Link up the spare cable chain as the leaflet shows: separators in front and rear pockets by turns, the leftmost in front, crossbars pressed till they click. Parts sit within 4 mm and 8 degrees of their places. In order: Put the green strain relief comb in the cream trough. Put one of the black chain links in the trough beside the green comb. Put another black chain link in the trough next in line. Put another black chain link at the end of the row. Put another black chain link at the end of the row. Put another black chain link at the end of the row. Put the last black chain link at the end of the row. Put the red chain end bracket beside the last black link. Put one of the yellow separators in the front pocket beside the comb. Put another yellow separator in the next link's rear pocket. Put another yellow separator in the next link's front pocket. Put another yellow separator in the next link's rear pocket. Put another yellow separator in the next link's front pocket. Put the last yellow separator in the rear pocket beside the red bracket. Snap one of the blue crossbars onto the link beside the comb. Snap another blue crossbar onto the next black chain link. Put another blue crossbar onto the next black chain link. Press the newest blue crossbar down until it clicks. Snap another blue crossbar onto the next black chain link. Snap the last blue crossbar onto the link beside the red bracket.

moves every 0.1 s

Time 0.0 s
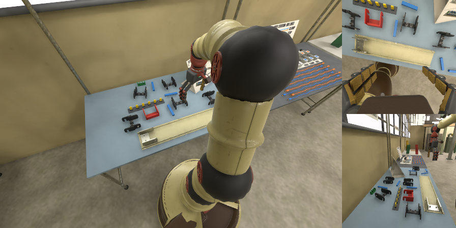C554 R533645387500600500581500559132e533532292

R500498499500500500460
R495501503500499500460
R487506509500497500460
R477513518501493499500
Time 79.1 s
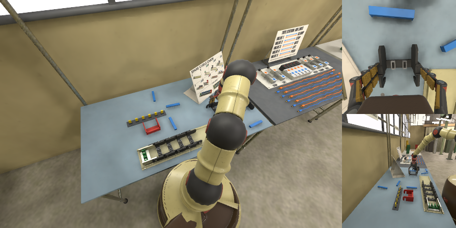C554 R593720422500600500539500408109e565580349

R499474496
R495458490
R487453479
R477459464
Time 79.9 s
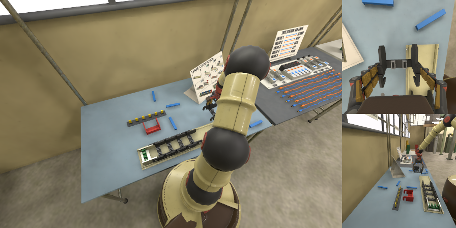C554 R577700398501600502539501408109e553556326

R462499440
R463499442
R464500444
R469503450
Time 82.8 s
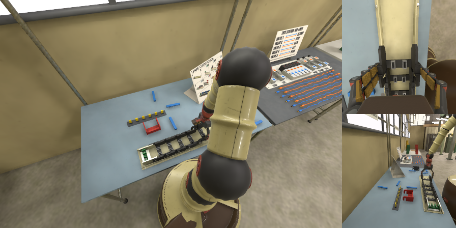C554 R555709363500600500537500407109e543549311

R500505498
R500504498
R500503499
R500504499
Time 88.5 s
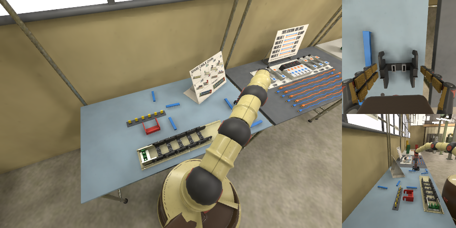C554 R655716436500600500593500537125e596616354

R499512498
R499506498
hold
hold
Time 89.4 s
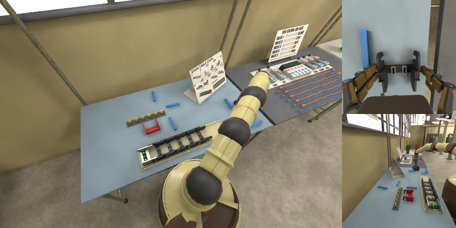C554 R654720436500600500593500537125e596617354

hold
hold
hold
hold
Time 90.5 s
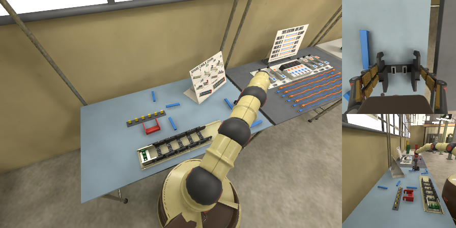C554 R655720436500600500593500537109e596617354

hold
hold
R499486498
R497472497500499500500
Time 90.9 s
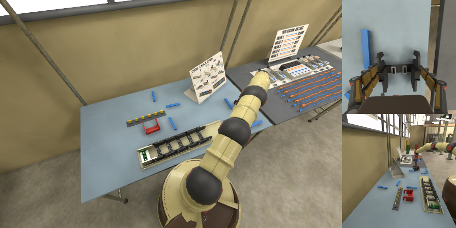C554 R654719436500600500593500537109e596616354

R489455491500494500500
R477451480499488500500
R465460470500482500500
R457474464499479500500
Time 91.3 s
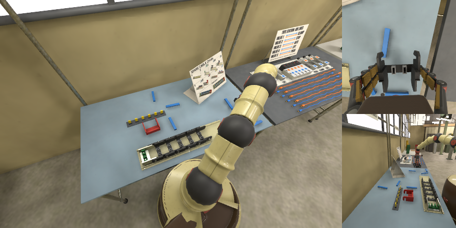C554 R647703429501600501586499550109e590594348

R451488459499474501500
R447494457498470501500
R444498454498466501500
R443498453499465501500
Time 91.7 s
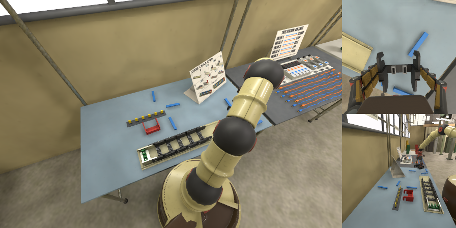C554 R624700411501600501555499584109e578574338

R443498453499464501500
R443498453499464501500
R443498453498464501500
R443498453498465501500
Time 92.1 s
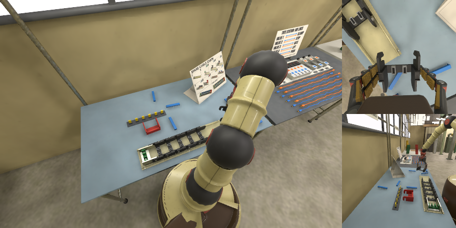C554 R604700395501600501514499599109e566560326

R444499453499467501500
R444500453499471501500
R449501457499476501500
R455503463499482501500
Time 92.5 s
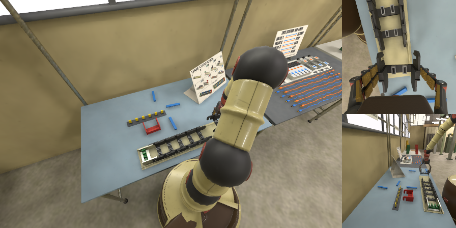C554 R581701376501600501470499595109e555551315

R467507473499488501500
R480511483
R491510492
hold
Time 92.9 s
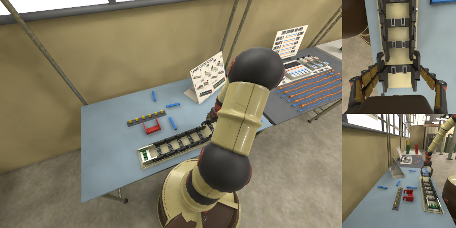C554 R573705370500600500463500593109e551550313

R500499499
hold
hold
hold
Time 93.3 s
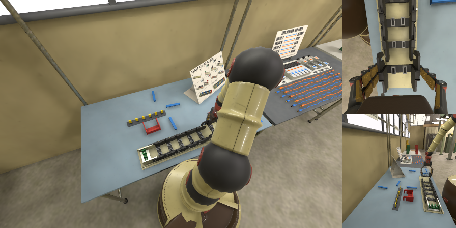C554 R573705370500600500463500593109e551551313

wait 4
R500498499
hold
hold
R500499499
R499500499
R499502499
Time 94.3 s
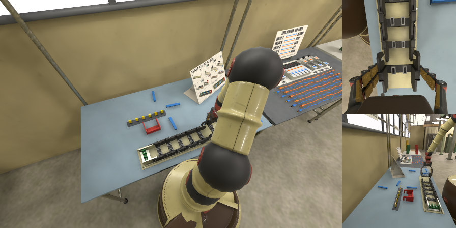C554 R573706370500600500463500593109e551551314

R499503499
R499504499
R499504498
R500504498
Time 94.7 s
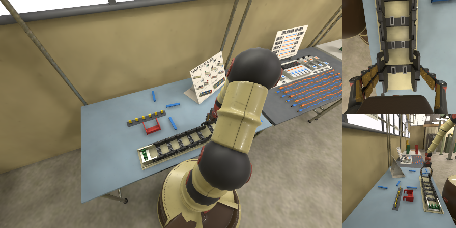C554 R573708370500600500463500593109e552552315

R500504498
R500504499
R500505499
R500504499
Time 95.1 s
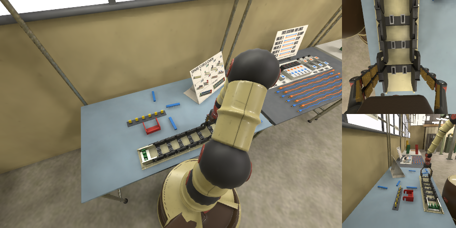C554 R573711370500600500463500593109e552553317

R500504499
R500504499
R499504498
R499504498
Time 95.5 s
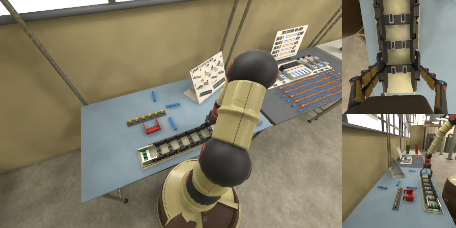C554 R573713370500600500463500593109e553555318

R500504499
R500505499
R500504499
R500504498
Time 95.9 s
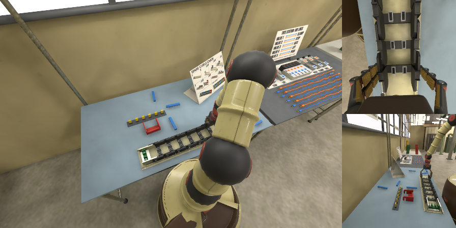C554 R573715370500600500463500593109e554556320

R500504499
R500504499
R500504499
R500504499
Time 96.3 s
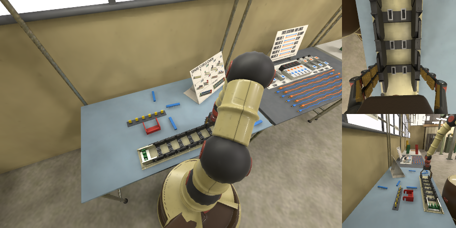C554 R573718370500600500463500593109e554558321

R499504499
R499502499
hold
hold
R500498499
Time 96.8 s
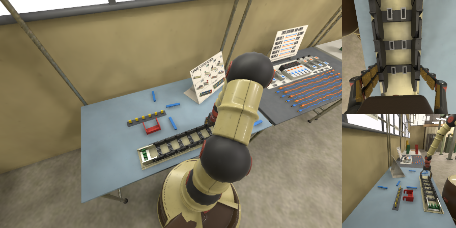C554 R573719370500600500463500593109e555559322

hold
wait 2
R500499499500500500513
hold
hold
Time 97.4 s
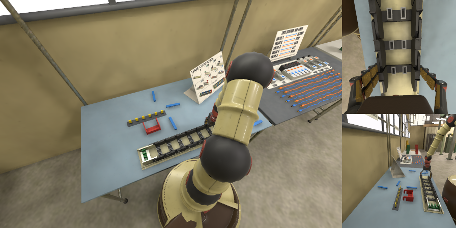C554 R573719370500600500463500593109e555559322

hold
hold
hold
R499494498
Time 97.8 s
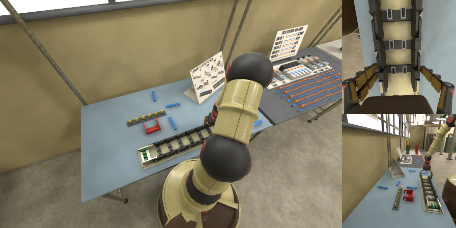C554 R573719370500600500463500593122e555559322

R500484498
R495473498501501500500
R481466500501504500500
R463468502500509500500
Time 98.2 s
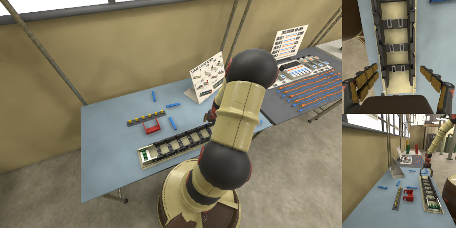C554 R570711370500600501465499594123e550553316

R445478505499516500500
R433490506499523500500
R428498507500529501500
R428500506500532501500
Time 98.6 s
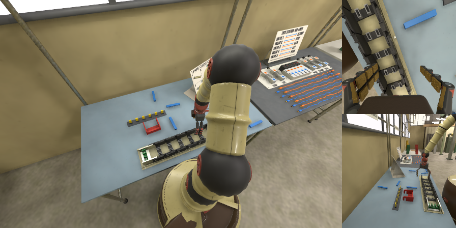C554 R543705373502600500500500600123e539549314

R429501505500534502500
R429500505501536502500
R430500506501536502500
R429500506500536502500
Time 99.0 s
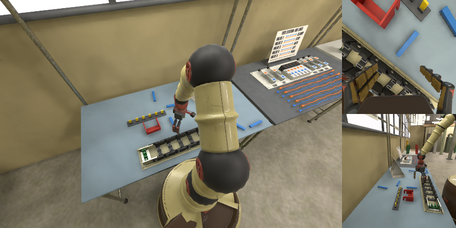C554 R515705376502600500547499588123e526550316

R428501506500535502500
R428501506501534502500
R429501506501531502500
R432502506500528502500
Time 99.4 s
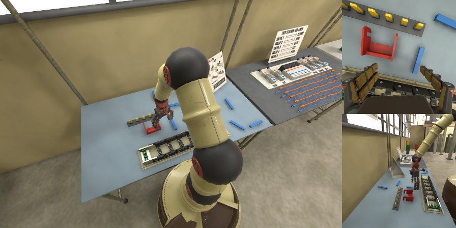C554 R486706378501600501582498558123e514553319

R439504505500522502500
R451506504500515502500
R466508503500508502500
R480509502500504502500
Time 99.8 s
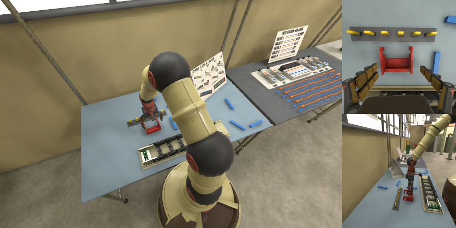C554 R469709379501600500591499541123e503558322

R491506501
hold
hold
hold
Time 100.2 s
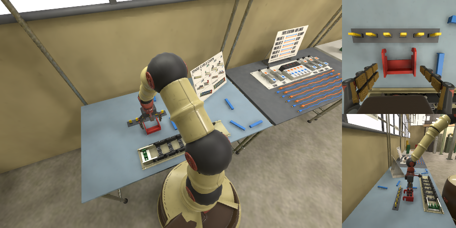C554 R467710379500600500591500541123e502559323

R501499499500500500500
hold
R501501499
R502506500
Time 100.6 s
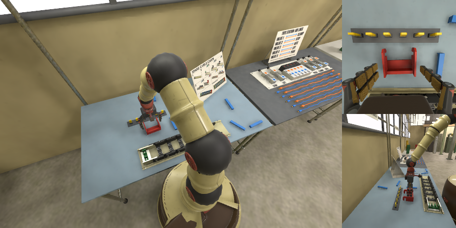C554 R467711379500600500591500541123e502559323

R502513500
R502518500
R501519500
R501515500
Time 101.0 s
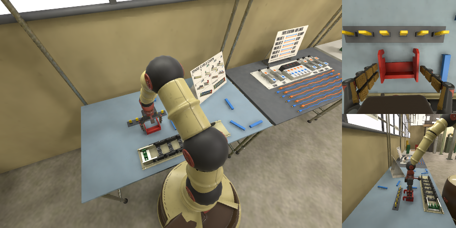C554 R467718380500600500591500540123e500563327

R501511498
hold
R501500499
hold
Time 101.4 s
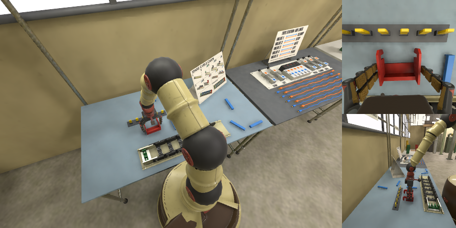C554 R467721379500600500591500541123e499565328

R501498500500500500479
hold
hold
R501499499
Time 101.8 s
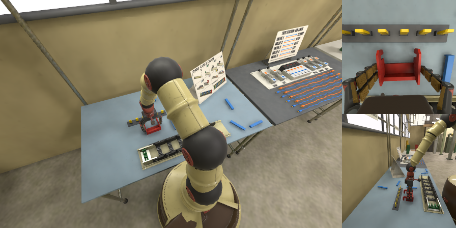C554 R467720380500600500591500540122e499565328

hold
hold
hold
hold
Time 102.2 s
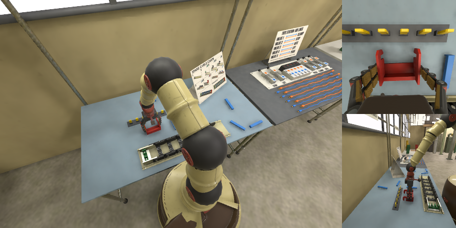C554 R467721379500600500591500540109e499565328

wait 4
R502499500
hold
hold
hold
R501488500
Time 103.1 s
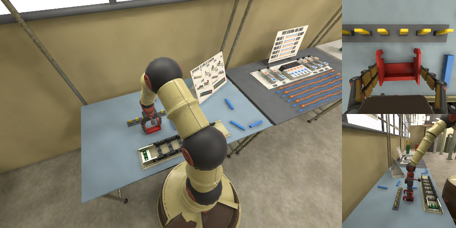C554 R468721380500600500591500540109e499565328

R503475500
R511459500500496501500
R525454499500491500500
R543460499500486500500
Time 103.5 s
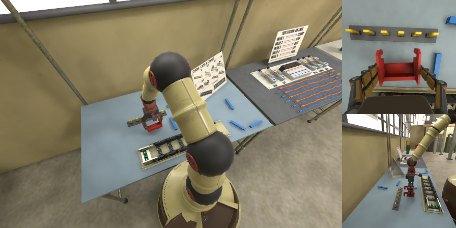C554 R472708379500600501589500546109e506557321

R558472499499483499500
R568486499499480499500
R570494499499477499500
R571499498500474499500
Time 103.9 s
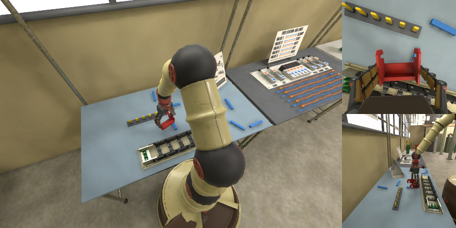C554 R496700380499600500573501568109e518550316

R571499498500473499500
R571498498500472499500
R571498498500472498500
R570499498501471498500
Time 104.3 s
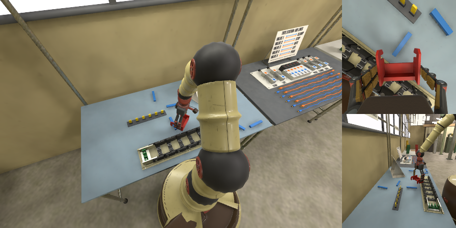C554 R524700379498600500542501591109e530549315

R570499498501471498500
R570499497500472498500
R570498498500473498500
R570498498500474499500
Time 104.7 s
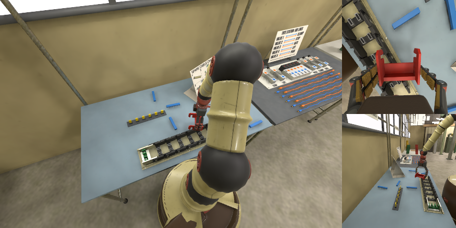C554 R551701379499600500503500600109e542549315

R570498498500476499500
R569499497500478498500
R566500498500481498500
R558502498500485498500
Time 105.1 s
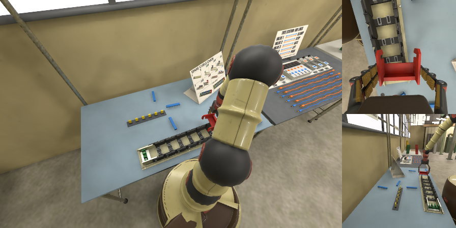C554 R575701379499600500475500597109e553551316

R548505498500489499500
R533509498
R519511499
R507508499500499498500
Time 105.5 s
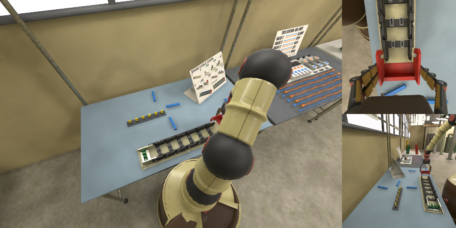C554 R592705378499600500463500593109e561555319

R502502499
hold
hold
hold
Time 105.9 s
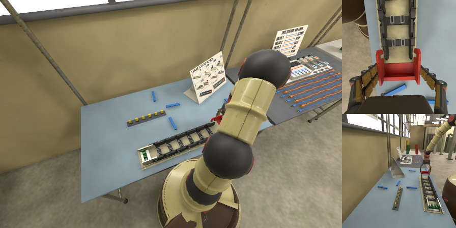C554 R593705378500600500462500593109e561555320

R500499499
hold
hold
R498498498
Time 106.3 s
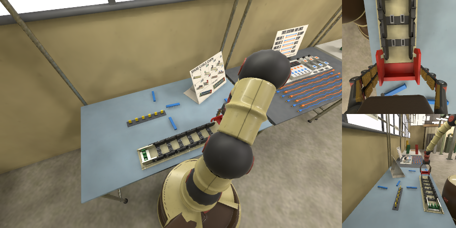C554 R593706378500600500462500593109e561556320

hold
hold
R500498499
hold
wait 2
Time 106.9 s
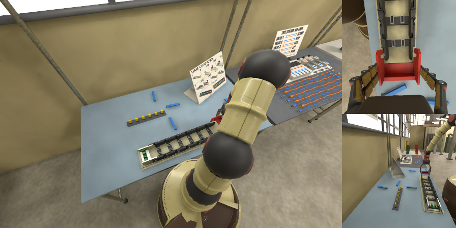C554 R593706378500600500462500593109e561556320

hold
hold
hold
hold
hold
R500497498
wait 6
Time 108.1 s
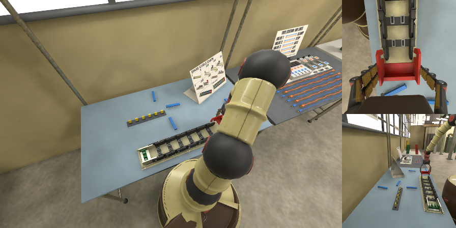C554 R593706378500600500462500593109e561555320

R500499499501501500500
R500500498
R500502498501501500500
R500503498
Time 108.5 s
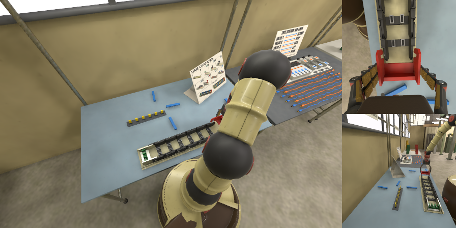C554 R593707378500600501463499593109e561556320

R500504499
R500504499
R500504499
R500504498
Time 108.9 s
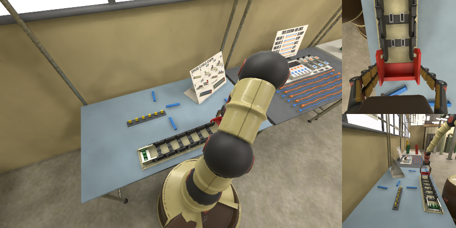C554 R593709378500600501463499593109e562557321

R500504498
R500504499
R500504499
R500504499
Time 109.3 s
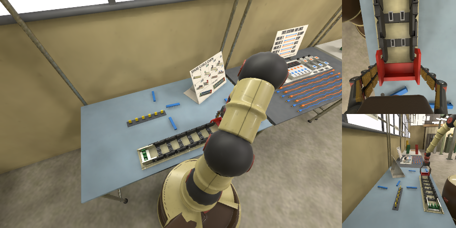C554 R593712378500600501463499593109e563558322

R499504499
R499504499
R500504498
R500504498
